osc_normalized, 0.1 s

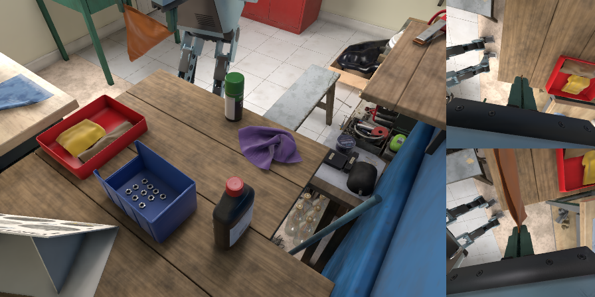R 422 -82 294, 4 10 -99, 96 -27 1, 3. L 484 146 295, -2 -10 -99, 96 -26 1, 2. Base. Camera 1273 636 750, -61 -25 -75, -37 93 -1

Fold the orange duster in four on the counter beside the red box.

[0.000, 0.000, 0.000, 0.000, 0.000, 0.000, 1.00, 0.000, 0.000, 0.000, 0.000, 0.000, 0.000, 0.98, 0.000, 0.000, 0.000]
